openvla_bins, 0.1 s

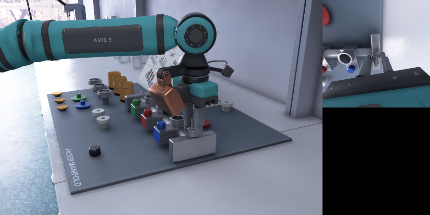R 77 50 740, 2 94 35, 56 28 -78, 27. Base. Camera 391, -2 -94 -35

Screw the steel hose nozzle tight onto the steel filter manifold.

128 128 128 128 136 131 1 128 128 128
